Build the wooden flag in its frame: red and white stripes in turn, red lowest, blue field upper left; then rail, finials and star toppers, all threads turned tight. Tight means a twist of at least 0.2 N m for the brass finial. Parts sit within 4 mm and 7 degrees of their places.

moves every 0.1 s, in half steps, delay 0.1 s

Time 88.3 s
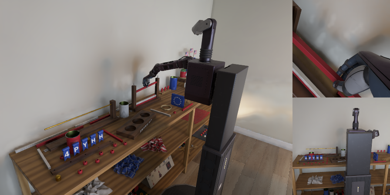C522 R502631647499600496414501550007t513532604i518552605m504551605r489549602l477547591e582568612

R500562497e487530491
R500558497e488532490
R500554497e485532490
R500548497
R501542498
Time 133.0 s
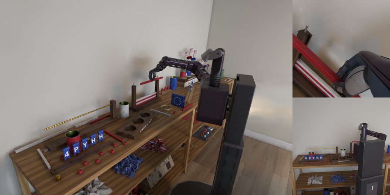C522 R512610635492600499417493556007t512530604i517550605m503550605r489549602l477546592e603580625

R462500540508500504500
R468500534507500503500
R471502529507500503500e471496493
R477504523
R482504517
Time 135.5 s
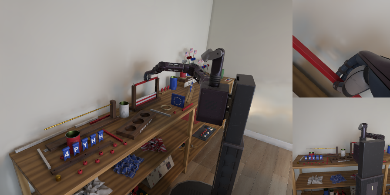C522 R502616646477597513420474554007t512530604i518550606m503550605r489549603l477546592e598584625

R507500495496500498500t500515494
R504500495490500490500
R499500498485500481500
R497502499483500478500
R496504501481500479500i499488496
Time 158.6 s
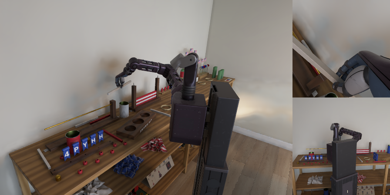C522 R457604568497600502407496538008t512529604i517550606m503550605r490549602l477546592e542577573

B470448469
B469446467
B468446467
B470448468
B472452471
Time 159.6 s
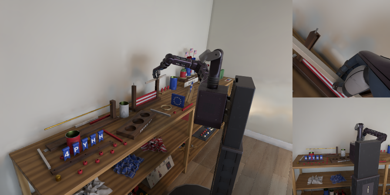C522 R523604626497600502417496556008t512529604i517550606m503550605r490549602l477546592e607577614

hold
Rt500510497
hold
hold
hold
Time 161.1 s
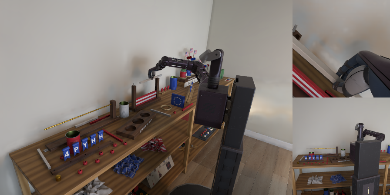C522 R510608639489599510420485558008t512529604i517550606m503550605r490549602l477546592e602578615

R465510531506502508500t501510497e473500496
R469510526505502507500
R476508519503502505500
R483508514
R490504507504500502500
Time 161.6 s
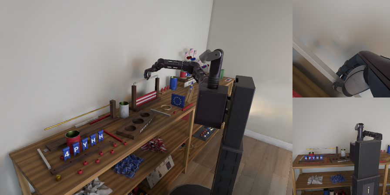C522 R502612647484598514422479559008t513529605i517550606m503550605r490549602l477546592e594578614

hold
hold
hold
hold
R502502496504498507500
R504506495507496514500
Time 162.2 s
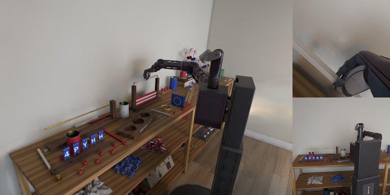C522 R501612648483597515422477559008t513529605i517550606m503550605r490549602l477546592e593579614

R507508495511496517500
R505508497510496515500
R501508494507496510500
R498510494
R498506494
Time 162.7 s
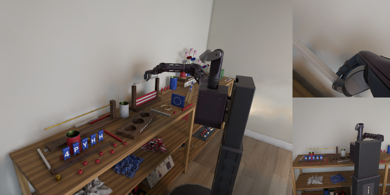C522 R501614648471593522424464554008t513529605i517550606m503550605r490549602l477546592e599583616

R497504492
R497502492
R497500492498500501500
R500502493
R504502495498500501500
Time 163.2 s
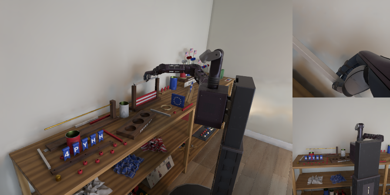C522 R501616647470593522424463554008t513529605i517550606m503550605r490549602l477546592e599583616

R507502495
R505500497
R506500498
R507498500
R506500498499500498500
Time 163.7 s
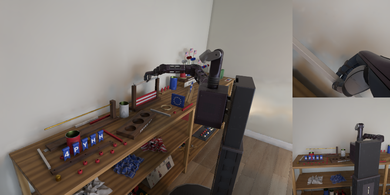C522 R502616646470593521424463554008t513529605i517550606m503550605r490549602l477546592e600584617

R507500496497500495500
R505500497490502490500
R502500499486502483500
R497502502483500478500
R497504502480500477500e459480489
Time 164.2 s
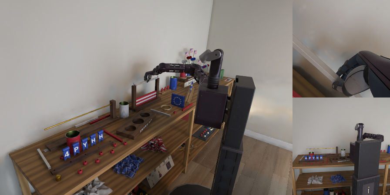C522 R502617646477596515422472556008t514530604i518551606m503550605r490549602l477546592e598582616

R497504502481500479500
R497504502485500481500
R497510502489500488500
R498512501494500492500
hold
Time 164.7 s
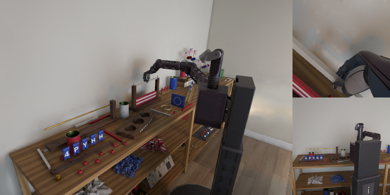C522 R501619646494600500419495558008t514530604i518550606m503550605r490549602l477546592e588580613

R502502499499500498500t498510497r499499499
hold
hold
R501504497498500501500
R499512498498500504500t498509497r500500501
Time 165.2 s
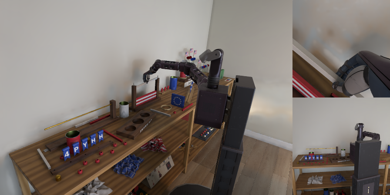C522 R501620646496600498419497558008t513530605i518550606m503550605r489549601l477546592e587580613

R500516500496500505500
R502514499t499508497i500494498
R501510497497500502500i500495498m500499500r501498499
hold
Rt499510496i500494498
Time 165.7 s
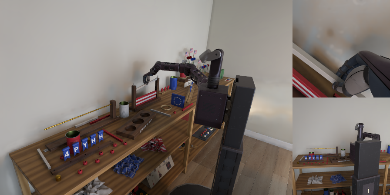C522 R501623647493600496419497558008t513529604i518550606m503550605r489549602l477546592e587582614

Rt499513496i500493498m501498499r500499500
Rt500515495i500492498m501497499
Rt500516494i499491497l500499500
R501502497498500501500t500515495i499492497m500497499r500498499
R500508500496500505500t500513495
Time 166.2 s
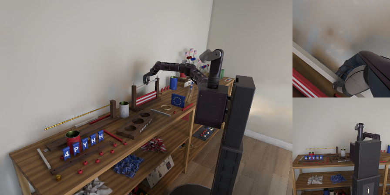C522 R501623647493600495419497558008t513530604i518550606m504550605r490549602l477546592e587582614

R500514500493500507500t500512496i500493498m500498499
R502516499493500507500t499512496i500494498r500499500
R500514500493500505500t499511496
Ri499495498
hold
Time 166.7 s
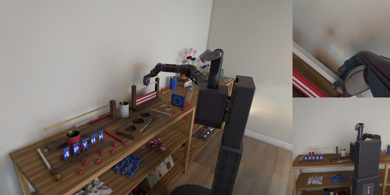C522 R501627647488599490419496558008t513529604i518549606m504549605r489549602l477546592e589585615

Rt500513496
Rt500515495i500493498
R502508499t500516494m500498499r500498499
R500522500
R500536500t500514495
R500546500r500499500
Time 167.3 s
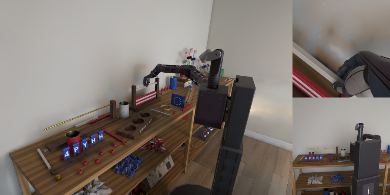C522 R501629647488599489419497558008t513529604i518549606m504549605r489548602l477546592e589586615

R499552498i499494498
R499548498e500514500
R499540498t500513496m500499500e497508499
R499534498
R500530500
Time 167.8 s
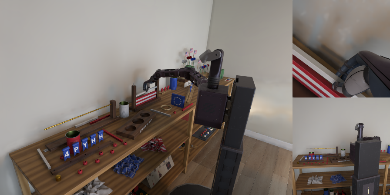C522 R501641647488599490419497558008t513529604i518549606m504549605r489548602l477546592e588590616

R500522500t500512496
R502514499i500495498
Rt500511497
Ri500496499
R499504498
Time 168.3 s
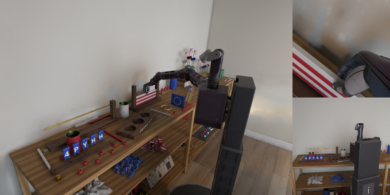C522 R501646647488599490419496558008t513529605i518549606m504549605r489548602l477546592e588592616

Rt499511496l501499500
Rt500506498i500497499l500499500
Rt501500500i500500499m500499500r500499500l499500500
Rt500498500i500502500m500502500r500502500l500502500
Rt500496500i500505500m500505500r500505500l500504500
Rt499493499i500508500m500508500r500508500l500513500
Rr500508500l499511500
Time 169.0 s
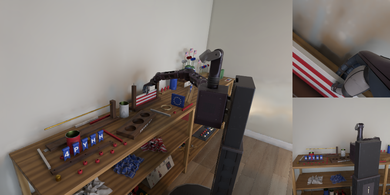C522 R501647647488599489419497558015t513525605i518553605m504552605r489551602l477549592e588592616

Rl500508500
Rt500499500i499501500
R503490498500502500500
R509476499502504499500
R516470499502508499500
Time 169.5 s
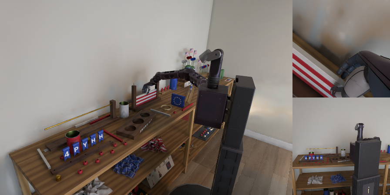C522 R501645647488599490419497559025t513520604i517558605m504557605r489558602l477560592e588592616

R524474500502516499500
R534482504502522499500
R541486506502526499500
R547490505501530497500
R552494506501532494500
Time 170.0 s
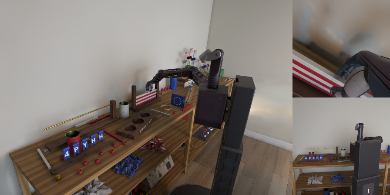C522 R509640649488599493431497573025t513520604i517558605m504557605r489558602l477560592e595588617

R555494506502534496500
R556496508502536496500
R553496507501536494500
R548496506501532494500
R541498503502528496500
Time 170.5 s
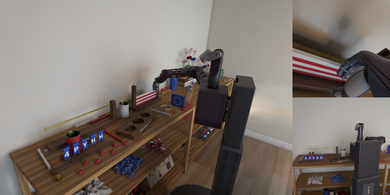C522 R524639651490600498458498591025t513520604i517558605m504557605r489558602l477560592e604588618

R534498504501522497500
R523498501499514498500
R510498500499506498500
hold
hold
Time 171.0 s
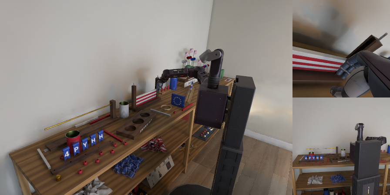C522 R530639652492600499471498596025t513520604i517558605m504557605r489558602l477560592e608588618

hold
R501496497
R501486497e503490501
R501472497e503476501
R501460497e500462500
R501448497e502458499
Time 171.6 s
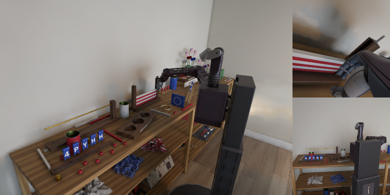C522 R530636652492600499471498596025t513520604i517558605m504557605r489558602l477560592e608586618

R501452497e502462499
R501460497e500468500
R501466497e500468500
R501470497e503470501
R499464496e498466501
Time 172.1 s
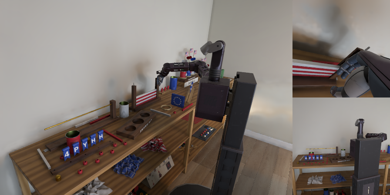C522 R530625652492600499471498596025t513520604i517558605m504557605r489558602l477560592e608576618

R501460497e500462500
R501464497e500464500
R501464497e500466500
R501464497e498468501
R501462497e498466501
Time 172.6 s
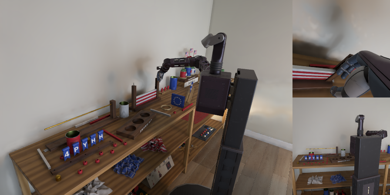C522 R530615652492600499471498596025t513520604i517558605m504557605r489558602l477560592e608566618

R501462497e500462500
R501464497e500464500
R499466498e500466500
R501474497e498468501
R501484497e498476501
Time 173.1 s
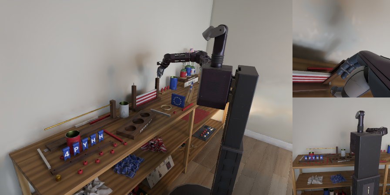C522 R530606652492600499471498596025t513520604i517558605m504557605r489558602l477560592e608557618

Re498492501
hold
hold
hold
hold
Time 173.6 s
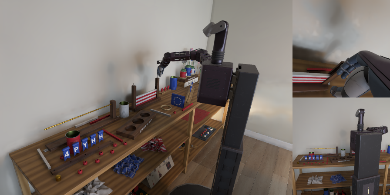C522 R530604652492600499471499596025t513520604i517558605m504557605r489558602l477560592e608554618

B499506494
B498519483
R500496493 B496535469
B495547458
B495555451
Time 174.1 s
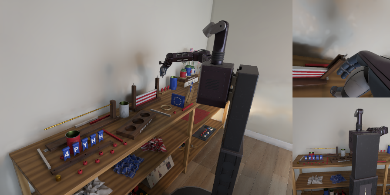C522 R537605648492600499477499597025t513520604i517558605m504557605r489558602l477560592e611554610

B495557449
B495554451
B496546458
B497534469
B498519482
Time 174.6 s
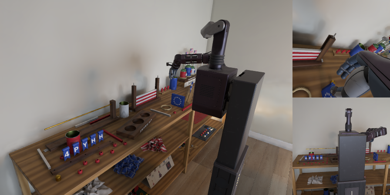C522 R554604630492600501495498600025t513520604i517558605m504557605r489558602l477560592e621554581

hold
hold
hold
hold
hold
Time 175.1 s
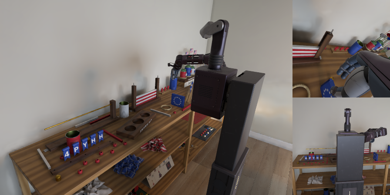C522 R557605630492600501497499600025t513520604i517558605m504557605r489558602l477560592e622554576

hold
hold
hold
R507510504500506500500t500495500i500505500m500506500r500506500l500506500
R512520508500514497500t500492500i500509500m500509500r500509500l500509500
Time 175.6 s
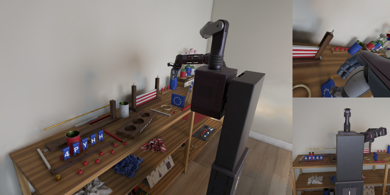C522 R556604629492600501497498600025t513520604i517558605m504558605r489558602l477560592e622554576

R516528512500522497500
R521536515500526497500
R528544519500530497500
R531548522498534496500
R533552523498536496500
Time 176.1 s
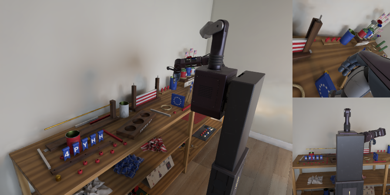C522 R562614634495600502520499598041t513513604i517567605m504566605r489567602l477568592e619556577

R532554525498536496500
R533554526498536496500
R532554525498536496500e458518506
R527554521500530497500
R523554517498524499500
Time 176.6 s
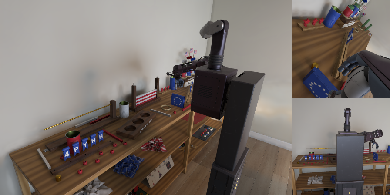C522 R571629641499600500551500586042t513513604i517567605m504566605r489567602l477568592e610561579

R518550510498514499500
R510540506501506498500
R504522501
R501504498500500500500
hold
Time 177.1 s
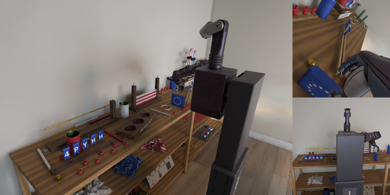C522 R574640644500600500559500581042t513513604i517567605m504566605r489567602l477568592e603567579

hold
R500498497
hold
R500506497
R500522497
R500534497
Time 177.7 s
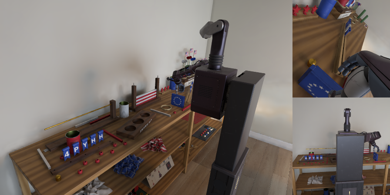C522 R574641644500600500559500581042t513513604i517567605m504566605r489567602l477568592e603568579

R498540496
R500536497
R500528497
R500518497502498501500
hold
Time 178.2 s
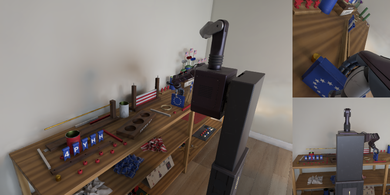C522 R574650644500600500558500581042t513513604i517567605m504566605r489567602l477568592e600573579

R501500496
hold
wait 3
R501496498
hold
hold
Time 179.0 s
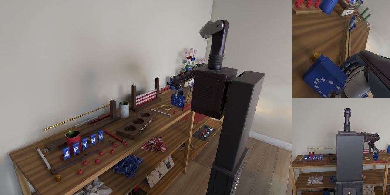C522 R574651644499600500558500582042t513513604i517567605m504566605r489567602l477568592e600574579

hold
Rt500512500i500488500m500488500r501488500l500490500
hold
Rt500511500i500488500m500488500r500488500l500491499
Rt500504499i500497499m500499499l500494499
Rt501516495i500492497m500497498r500496500l500494500
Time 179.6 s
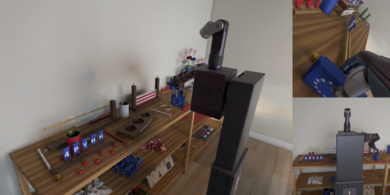C522 R574651644499600500558500582020t513523604i517555605m504555605r490555602l477559592e600574579

Rt503529487i500485494m500494497
Rt504534483i499481493m500491497r501493498
Rr501492497
R498490496i499479492m500490497l500498500
R497480495500498500500m500490496
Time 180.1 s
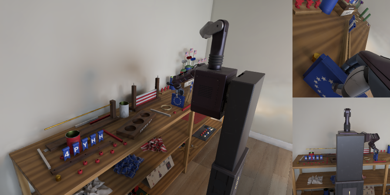C522 R574651644500600500558500582015t514527603i516555605m503554604r490552603l477553592e600574579

R497472492500494500500t502530485r500495498
R491470487500488500500t500528487i501480493m501492497r500496499
R487470484500484500500t499526488i501481493m501493497r500497499
R483472480500480500500t499524490i500483494m501494498
R481474479500478500500t498522491i499485495
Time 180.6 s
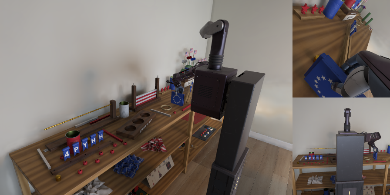C522 R572645642500600500551500586015t515527603i518555605m503553605r489551602l477551592e604570579

R476476476500474500500t498520492m500495498
R475476473500472500500t498519493i500486495
R472474471500470500500t498518493i500487496
R471474470500468500500r501497499
R469474468500464500500t498519493
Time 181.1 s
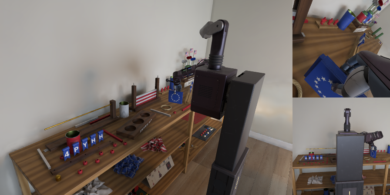C522 R566639636500600500529500596016t514526604i517555605m503553605r489551602l477551592e611566579

R469472468500464500500t499521492i500487496m501495498
R469472468500464500500t499522491i500486495
R468474467500464500500
R469474468500464500500
R469472468500464500500
